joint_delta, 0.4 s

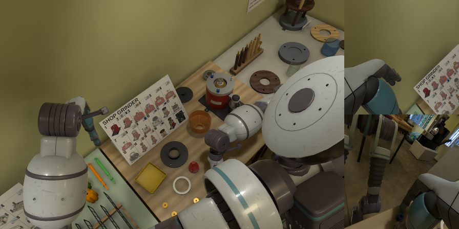R joints 75 26 -91 128 76 -72 -48, 248 100 20, -1 0 -100, -82 57 1, 15, tips 21 33 153, 23 82 155, 9 54 92. L joints 33 83 33 124 86 -95 30, 517 479 510, 0 0 -100, -100 0 0, 119, tips 21 14 152, 30 -130 154, 6 -130 154. Torso joints 448. Base. Camera -4 361 1208, 51 -18 -85, -45 -89 -9

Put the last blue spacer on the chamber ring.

R498501498497496502496493t500505500i501493500m500500500 L500501499499500501500500 B500500500
